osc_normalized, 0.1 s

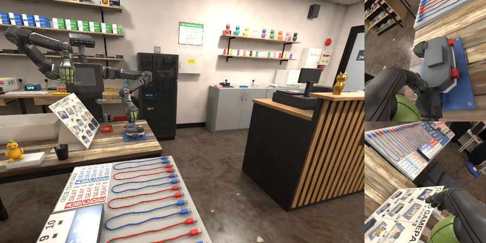R 424 -44 1106, 0 0 -100, 100 0 0, 96, tips 15 -12 123, 21 106 124, 4 106 125, -13 107 122, -28 104 102. L 473 305 819, -1 0 -100, -93 -38 1, 38, tips 15 -19 124, 24 -72 126, 7 -71 126, -10 -43 56, -22 -42 51. Base. Camera 1747 138 1244, -86 40 -32, 41 91 4

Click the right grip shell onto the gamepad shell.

[-0.006, -0.001, 0.002, 0.000, 0.000, 0.000, -1.00, 0.000, 0.000, 0.000, 0.000, 0.000, 0.000, 0.000, 0.000, 0.000, 0.000, 0.000, 0.000, 0.000, 0.000, 0.000, 0.070, 0.061, 0.012, 0.003, 0.001, -0.049, 0.52, 0.004, -0.027, -0.006, 0.000, 0.000, 0.000, 0.000, 0.012, -0.005, 0.000, 0.000, 0.000, 0.000, 0.000, 0.000, -0.002, 0.000, 0.002]
